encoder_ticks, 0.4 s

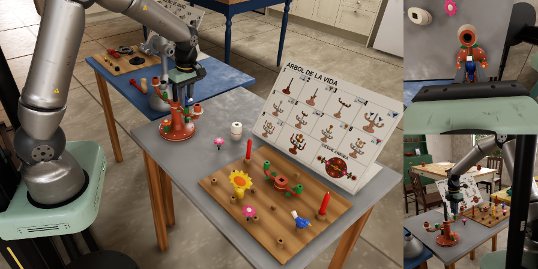R joints -22 20 14 108 -2 53 -86, 427 271 971, -4 5 -100, -84 -54 1, 21. Torso joints 489. Base. Camera 372 -649 1514, 9 79 -60, 99 -12 -1
1802,2281,2210,3272,2027,2649,1066,21,489,0,0,2048

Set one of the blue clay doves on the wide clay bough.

1801,2291,2209,3278,2024,2633,1069,17,489,0,0,2048
